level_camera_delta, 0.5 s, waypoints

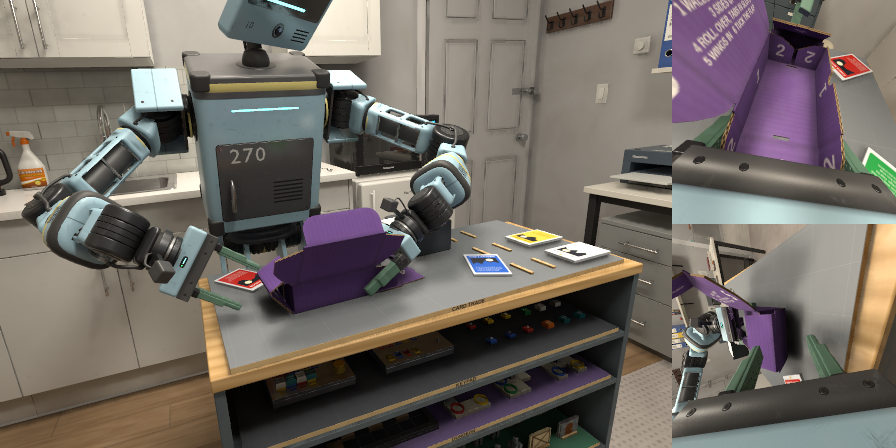R -175 278 619, 79 56 24, -45 80 -39, 62. L 25 318 714, -76 56 -34, -40 1 91, 105. Base. Camera 343, -2 28 96, 100 5 0

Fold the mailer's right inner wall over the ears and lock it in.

R554494525492504517496 L500500500500500500497
